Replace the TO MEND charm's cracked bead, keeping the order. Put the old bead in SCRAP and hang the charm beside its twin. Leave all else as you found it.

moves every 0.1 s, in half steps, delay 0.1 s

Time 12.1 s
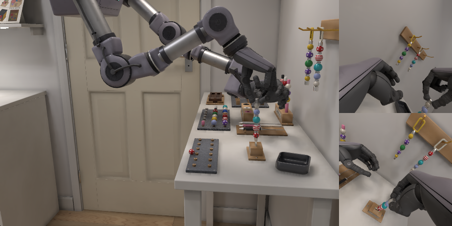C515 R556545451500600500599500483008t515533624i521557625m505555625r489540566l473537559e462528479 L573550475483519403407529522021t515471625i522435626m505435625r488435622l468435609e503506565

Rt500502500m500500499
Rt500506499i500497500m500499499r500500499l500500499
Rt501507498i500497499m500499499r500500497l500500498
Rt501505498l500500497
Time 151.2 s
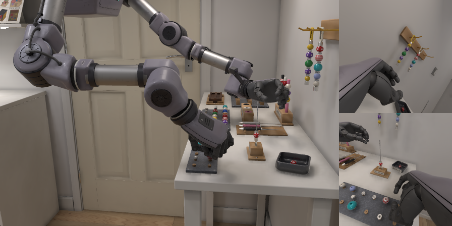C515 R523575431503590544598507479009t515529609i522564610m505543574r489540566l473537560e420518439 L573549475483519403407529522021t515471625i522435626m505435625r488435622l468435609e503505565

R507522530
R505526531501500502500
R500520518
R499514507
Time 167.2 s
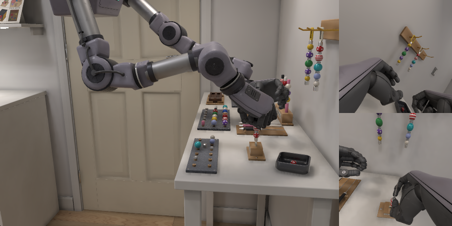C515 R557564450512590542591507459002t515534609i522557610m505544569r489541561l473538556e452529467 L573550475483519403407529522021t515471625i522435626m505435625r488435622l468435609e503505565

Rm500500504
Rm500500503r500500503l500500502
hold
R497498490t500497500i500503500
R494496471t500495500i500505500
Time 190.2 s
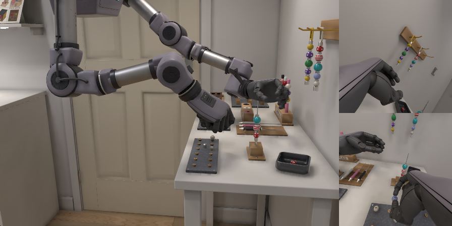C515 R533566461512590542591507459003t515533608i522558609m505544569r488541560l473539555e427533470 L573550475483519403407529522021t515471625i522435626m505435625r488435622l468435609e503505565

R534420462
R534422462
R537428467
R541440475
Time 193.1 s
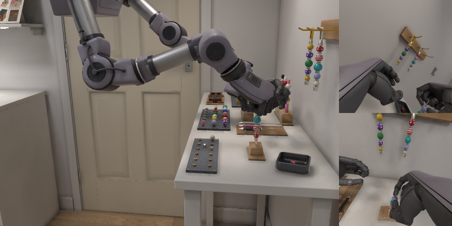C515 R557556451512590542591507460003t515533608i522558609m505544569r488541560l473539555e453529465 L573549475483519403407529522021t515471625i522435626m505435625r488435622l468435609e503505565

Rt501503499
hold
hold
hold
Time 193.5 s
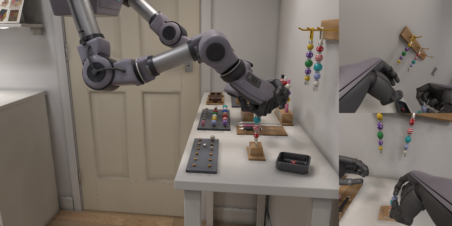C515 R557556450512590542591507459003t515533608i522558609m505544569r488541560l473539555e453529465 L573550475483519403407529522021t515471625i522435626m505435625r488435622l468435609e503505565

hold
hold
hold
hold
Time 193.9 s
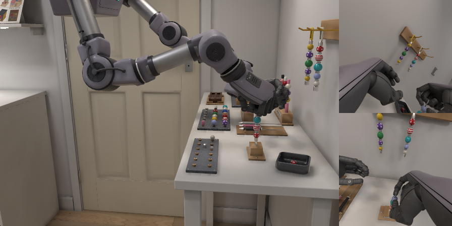C515 R557556450512590542591507459003t516533608i522558609m505544569r488541560l473539555e453529465 L573550475483519403407529522021t515471625i522435626m505435625r488435622l468435609e503505565

hold
hold
hold
hold
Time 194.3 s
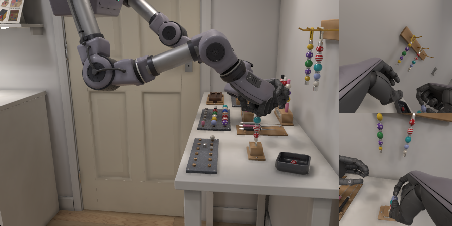C515 R557556451512590542591507459003t516533608i522558609m505544569r488541560l473539555e453529465 L573549475483519403407529522021t515471625i522435626m505435625r488435622l468435609e503505565

hold
hold
Rt501502499i500498500
Rt500501500i500499500
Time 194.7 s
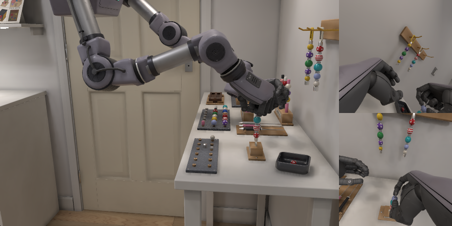C515 R557556450512590542591507459003t516533608i522558610m505544569r488541560l473539555e453529465 L573549475483519403407529522021t515471625i522435626m505435625r488435622l468435609e503505565

Rt500499500i500500499
Ri500501499
Rt500499500i500502500
Rt500498500
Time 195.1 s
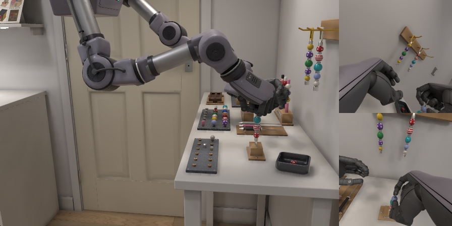C515 R557556450512590542591507459004t516532608i522559609m505544569r488541560l473539555e453529465 L573550475483519403407529522021t515471625i522435626m505435625r488435622l468435609e503505565

Rt500497500i500504500m500500502r500499502l500499502
Rt500498500m500500504r500499504l500499503
Rm500500504r500499504l500499503
Rm500500503r500500503l500500502
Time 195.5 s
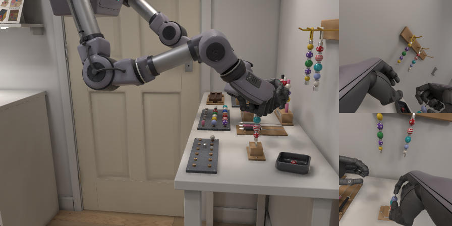C515 R557556450512590542591507459008t515530608i522563609m505543572r489540564l473538558e453529465 L573549475483519403407529522021t515471625i522435626m505435625r488435622l468435609e503505565

Rm500500502r500500502
R497500486l500500501
R493498468
R472496463500498500500
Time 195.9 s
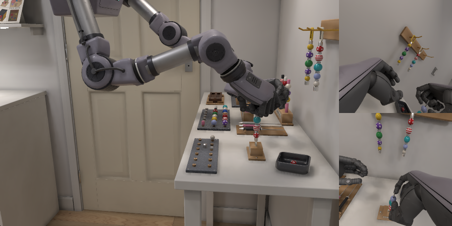C515 R556556447512590542591507460008t515530608i522563609m505543574r489540566l473538559e452528462 L573550475483519403407529522021t515471625i522435626m505435625r488435622l468435609e503505565

R447496471500496500500t500501500i500499500
R427510490500490500500i500500501
R419526504500484500500t500503499i500498499m500500498r500500499l500500499
R421546513501482502500t500502500i500498500m500500501r500500501l500500501
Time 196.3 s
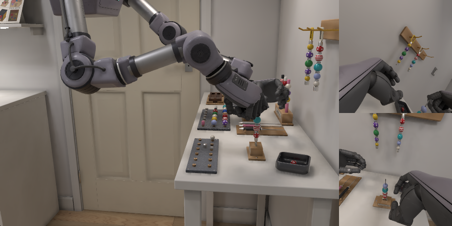C515 R542558445509590542594507466007t516531608i522562609m505544574r489540566l473538559e436527453 L573549475483519403407529522021t515471625i522435626m505435625r488435622l468435609e503505565

R432560517503482501500t500501500m500499500r500501500l500500499
R441566517502484499500t500499501i500500501m500500501r500500501l500500501
R451560514500486500500t500499500i500499500
R468548512t500502499i500498499m500500498r500500498l500500499
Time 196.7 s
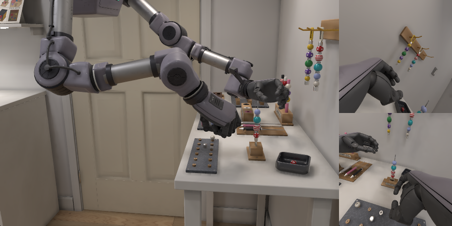C515 R529571448504590544597507477005t515531608i522561609m505543574r489540566l473538560e424527452 L573550475483519403407529522021t515471625i522435626m505435625r488435622l468435609e503505565

R483540511500496500500t500501500i500499500m500501500r500500499l500500499
R492526506m500500501r500500501l500500501
Rr500500501l500500501
R500500500
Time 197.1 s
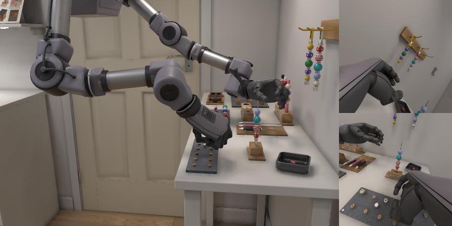C515 R526576450503590544598507479004t515532608i522560609m505543574r489540566l473538560e422528455 L573550475483519403407529522021t515471625i522435626m505435625r488435622l468435609e503505565

hold
R501500502
hold
hold
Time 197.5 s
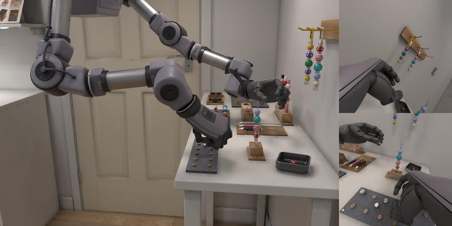C515 R526576450503590544598507479004t515532608i522560609m505543575r489540566l473538560e422528455 L573549475483519403407529522021t515471625i522435626m505435625r488435622l468435609e503505565

R503500501
hold
hold
hold
R501510515
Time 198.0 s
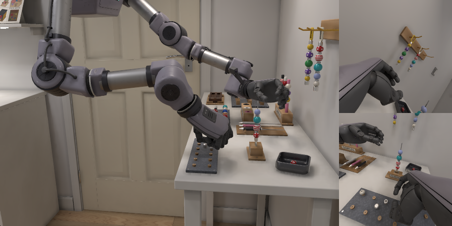C515 R527576450503590544598507479004t515532608i522560609m505543575r489540566l473538560e423528455 L573549475483519403407529522021t515471625i522435626m505435625r488435622l468435609e503505565

R505522527
R503526528
R500520518
R499514507
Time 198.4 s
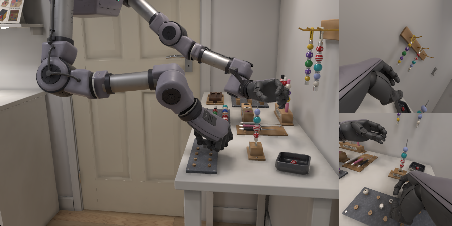C515 R527580455503590544598507479004t515532608i522560609m505543575r489540566l473538560e424531461 L573550475483519403407529522021t515471625i522435626m505435625r488435622l468435609e503505565

R499510503
R501506502
hold
hold
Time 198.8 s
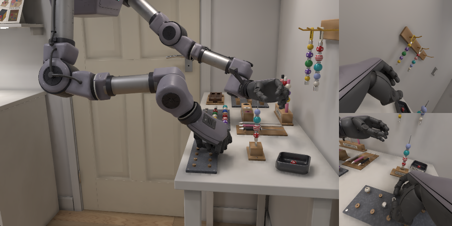C515 R527582455503590544598507479004t515532608i522560609m505543575r489540566l473538560e424531462 L573550475483519403407529522021t515471625i522435626m505435625r488435622l468435609e503505565

Rt500502500i500498500
Rt500505500i500495500
hold
Rt500504500i500495500
R500500500t500499500i500495500
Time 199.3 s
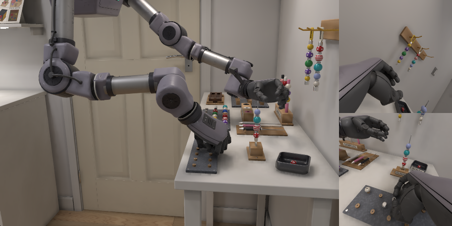C515 R527582455503590544598507479000t515536609i522555609m505543575r489540566l473538560e424531462 L573550475483519403407529522021t515471625i522435626m505435625r488435622l468435609e503505565

Ri500499500
Rt501502498i500498498m500500498r500500499l500500499
Rm500500497r500500497l500500497
Rt501504499i500498499m500500497
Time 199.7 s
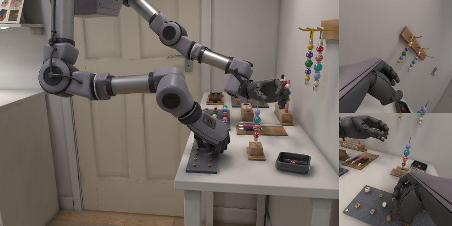C515 R527582455503590544598507479000t516535608i521554610m505543573r489540565l473538559e424531462 L573550475483519403407529522021t515471625i522435626m505435625r488435622l468435609e503505565

Rt500504499m500500497r500500497l500500497
Rm500500497r500501498l500501498
Rt500503499r500501498
hold
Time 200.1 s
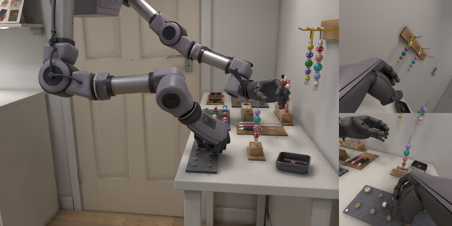C515 R527582455503590544598507479000t515535609i521554610m505543570r489541562l473538556e424531462 L573550475483519403407529522021t515471625i522435626m505435625r488435622l468435609e503505565

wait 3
R498502501
hold
hold
R500488500
R500474500
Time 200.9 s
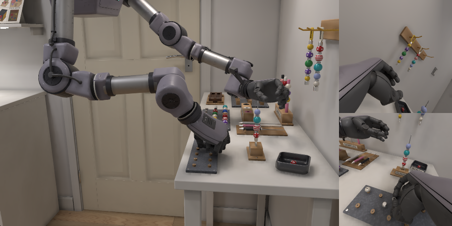C515 R527581455503590544598507479000t515536609i521554610m505543569r488541561l473538555e424531462 L573550475483519403407529522021t515471625i522435626m505435625r488435622l468435609e503505565

R505458497500504500500
R512448494500506500500
R524436490500508500500
R534424487500512500500
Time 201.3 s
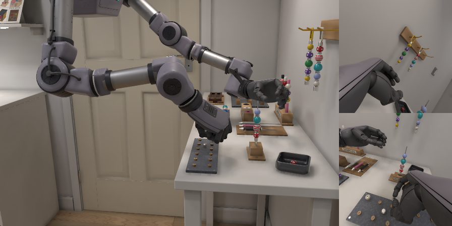C515 R530570454505590544597507475000t515536609i521554610m505543569r488541561l473538555e425530459 L573550475483519403407529522021t515471625i522435626m505435625r488435622l468435609e503505565

R542414485502514499500
R544410484502514499500
R543410483500514500500
R546416485500514500500i500496498m500500499
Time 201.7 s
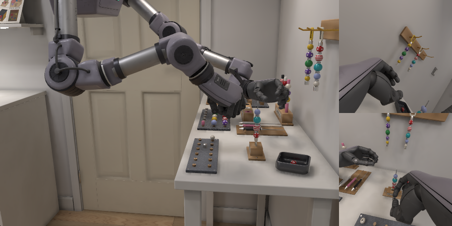C515 R539552451510590543593507465000t515536609i521554610m505543569r488541561l473538555e434528455 L573550475483519403407529522021t515471625i522435626m505435625r488435622l468435609e503505565

R554444492500512500500
R563470499500508500500
R559494506
R550506506
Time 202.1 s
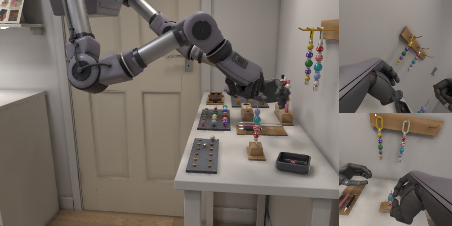C515 R551544450512589543591507459000t515535609i521554610m505543568r488541561l473538555e449528459 L573549475483519403407529522021t515471625i522435626m505435625r488435622l468435609e503506565

R536512504
R523514502
R510510502
R503504501
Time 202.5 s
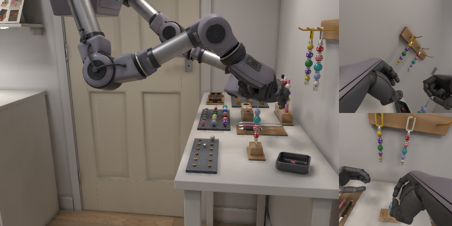C515 R557546450512590543591507460000t515535609i521554610m505543568r488541561l473538555e454527463 L573550475483519403407529522021t515471625i522435626m505435625r488435622l468435609e503505565

hold
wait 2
R500504500
R502506499500502500500
R502506499
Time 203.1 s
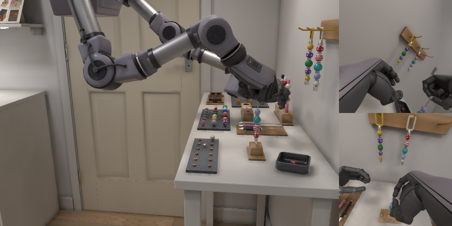C515 R557547450512590543591507459000t515535609i521554610m505543568r488541561l473538555e454527463 L573549475483519403407529522021t515471625i522435626m505435625r488435622l468435609e503505565

R500506500
R500510500
R500514500
R500518500
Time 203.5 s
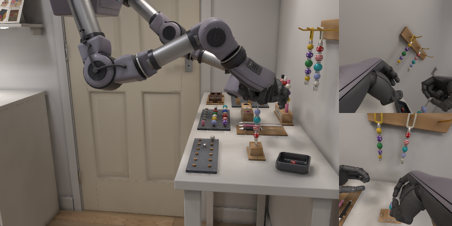C515 R557548450512590543591507459000t515535609i521554610m505543568r488541561l473538555e454528464 L573549475483519403407529522021t515471625i522435626m505435625r488435622l468435609e503505565

R500518500
R500518500
R500514500
R498510501
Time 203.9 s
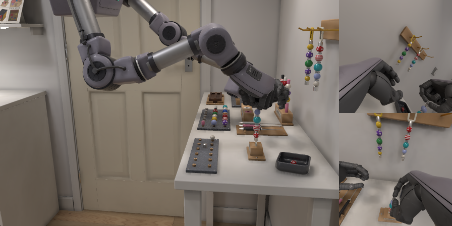C515 R557552450512590543591507459000t515535609i521554610m505543568r488541561l473538555e453528464 L573550475483519403407529522021t515471625i522435626m505435625r488435622l468435609e503505565

hold
R500500500
hold
Rt501502499i500497498
Rt500501500i500499500
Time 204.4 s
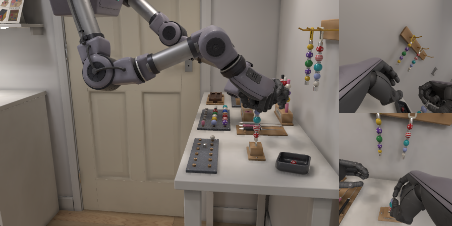C515 R557553450512590543591507459000t515535609i521554610m505543568r488541561l473538555e453528465 L573550475483519403407529522021t515471625i522435626m505435625r488435622l468435609e503505565

Rt500499500i500501500
hold
Rt500498500i500502500
Rt500496500i500505500m500500502r500499502l500500502
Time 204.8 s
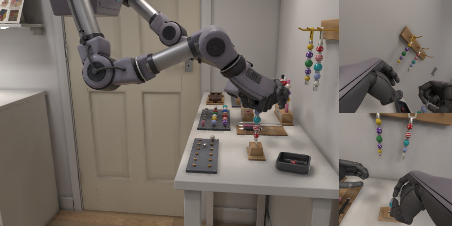C515 R557553450512590543591507459000t515534609i522555610m505543568r488541561l473538555e453528465 L573550475483519403407529522021t515471625i522435626m505435625r488435622l468435609e503505565

Rt500497500i500505500m500500504r500499503l500499503
Rt500499500m500500505r500499504l500499503
hold
Rm500500502r500500502l500500501
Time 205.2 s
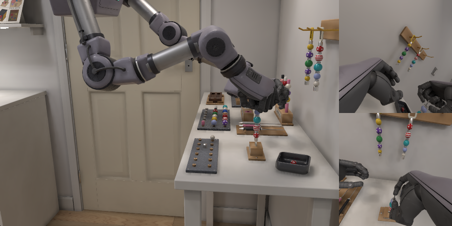C515 R557553450512590543591507459005t515532609i522560610m505543573r489540565l473538558e453528465 L573550475483519403407529522021t515471625i522435626m505435625r488435622l468435609e503505565

R499500498i500501500l500500501
R496498484t500499500i500502500
R491496469
R470496464
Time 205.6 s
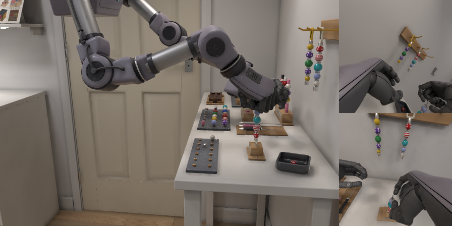C515 R556552447512590543591507459006t515531609i522561610m505543574r489540566l473538559e452527461 L573550475483519403407529522021t515471625i522435626m505435625r488435622l468435609e503505565

R449498475500498500500
R432510499500492500500
R430522525500486500500
R439538547500484500500
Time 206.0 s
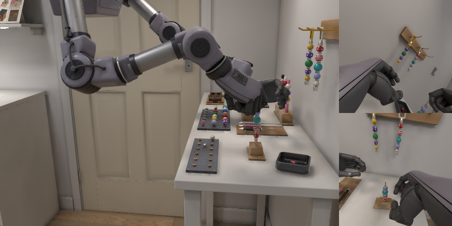C515 R543554446510590543593507464006t515531609i522562610m505543574r489540566l473538559e437528455 L573549475483519403407529522021t515471625i522435626m505435625r488435622l468435609e503505565

R455550561500486500500
R462554567501486502500
R463556568501484502500
R468552559500486500500
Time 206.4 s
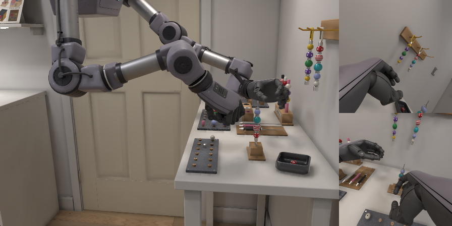C515 R534565460505590544596507474006t515531609i522562610m505543574r489540566l473538559e429532465 L573549475483519403407529522021t515471625i522435626m505435625r488435622l468435609e503505565

R473548552500490500500
R482540536500494500500
R490534521
R496520509
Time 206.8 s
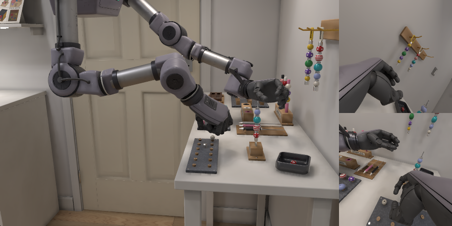C515 R530574468503590544598507479006t515531609i522562610m505543574r489540566l473538559e426534474 L573550475483519403407529522021t515471625i522435626m505435625r488435622l468435609e503505565

hold
hold
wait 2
R506512515
R507522528
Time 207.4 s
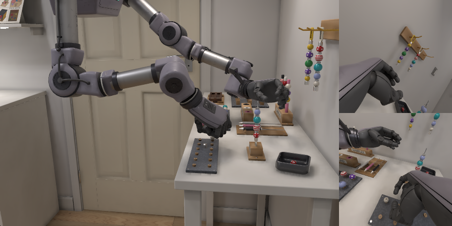C515 R529576469503590544598507479006t515531609i522562610m505543574r489540566l473538559e426535476 L573550475483519403407529522021t515471625i522435626m505435625r488435622l468435609e503505565

R506524529
R500522518
R498516510
R500510504
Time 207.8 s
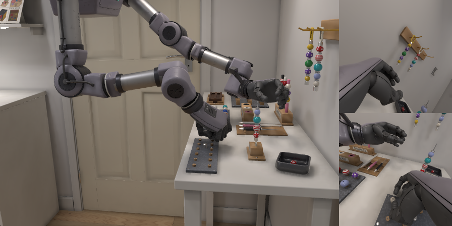C515 R530581474503590544598507479006t515531609i522562610m505543574r489540566l473538559e427535482 L573550475483519403407529522021t515471625i522435626m505435625r488435622l468435609e503505565

hold
R500502500
Rt501503500i500498500
Rt500506499i499494499
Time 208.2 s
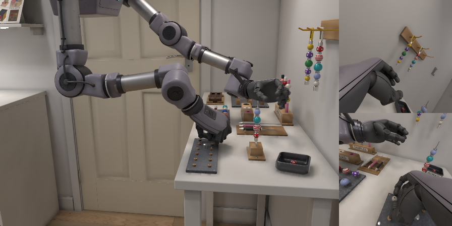C515 R530581474503590544598507479006t515531609i522562610m505543574r489540566l473538559e427535482 L573549475483519403407529522021t515471625i522435626m505435625r488435622l468435609e503505565

hold
Rt500499500i500495500
Rt501500499i500499499
Rt501501498i500499498m500500498r500500498l500500498
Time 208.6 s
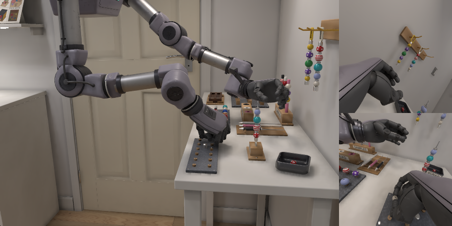C515 R530581474503590544598507479002t515533609i522557610m505543574r489540566l473538559e427535482 L573549475483519403407529522021t515471625i522435626m505435625r488435622l468435609e503505565

Rt501504498i500498498m500500497r500500497
Rm500500497l500500497
Rt500503500m500500497r500500497
Rr500501498l500501498
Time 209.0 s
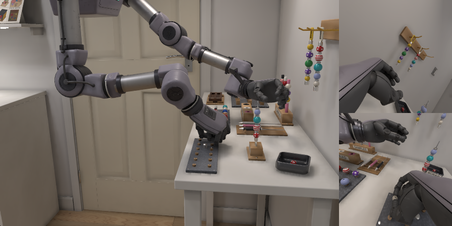C515 R530582474503590544598507479001t516534608i522557609m505543571r489540563l473538557e427535482 L573549475483519403407529522021t515471625i522435626m505435625r488435622l468435609e503505565

Rr500501498
R500498500m500500499
R500488500
R501476497
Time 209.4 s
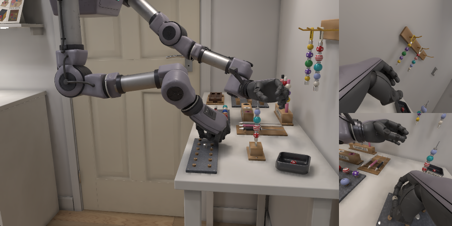C515 R530581474503590544598507479001t515535608i522557609m505543569r488541561l473538555e427535482 L573550475483519403407529522021t515471625i522435626m505435625r488435622l468435609e503505565

R503464492500502500500
R508454485500504500500
R515446472500506500500
R522440460501508502500
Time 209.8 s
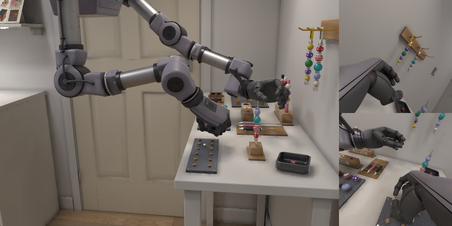C515 R532571471504590543597507476001t515535608i522557609m505543568r488541561l473538555e428535478 L573550475483519403407529522021t515471625i522435626m505435625r488435622l468435609e503505565

R526434451500512500500
R528428445500514500500
R529424442502514499500
R529424442502514499500
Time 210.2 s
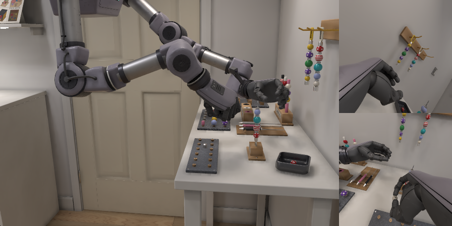C515 R537558461508590543595507468001t515535608i522557609m505543568r488541561l473538555e434532466 L573550475483519403407529522021t515471625i522435626m505435625r488435622l468435609e503505565

R531430446500512500500
R535440455500510500500
R545462474500508500500
R554484492
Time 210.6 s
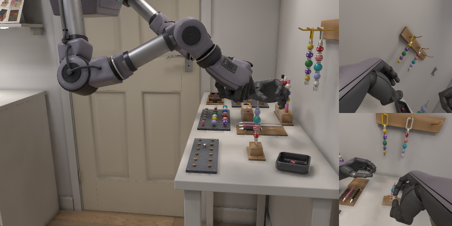C515 R544544450512590543592507460001t515535608i522557609m505543568r488541561l473538555e443528457 L573549475483519403407529522021t515471625i522435626m505435625r488435622l468435609e503505565

R554500504
R545508504
R533512503
R521514502
